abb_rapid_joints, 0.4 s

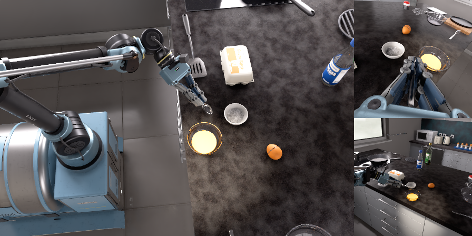R joints -25 -13 114 -61 76 -97, 761 -4 999, 57 -67 -48, -76 -65 -1, 5. Camera 650 -552 1980, 3 44 -90, 100 -9 -2
MoveAbsJ [-24.7,-13.1,113.7,-61.1,75.6,-96.6], vmax, fine, tool0;
g_MoveTo 4.7;

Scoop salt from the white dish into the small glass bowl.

MoveAbsJ [-26.3,-6.8,122.5,-61.3,77.2,-95.7], vmax, fine, tool0;
g_MoveTo 5.8;
